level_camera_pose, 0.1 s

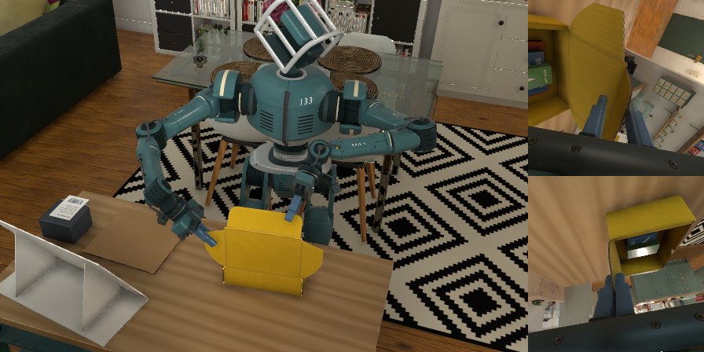R -132 1088 1215, 69 71 -13, 19 0 98, 2. L 82 1004 1215, -40 57 -72, -10 -80 -59, 26. Base. Camera 1252, 1 58 82, 100 -1 0
R467772554569571487519500598002 L521751554460557428490420441026 B500500500

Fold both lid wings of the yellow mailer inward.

R467772554569571486519500598000 L524746559460561432489423437026
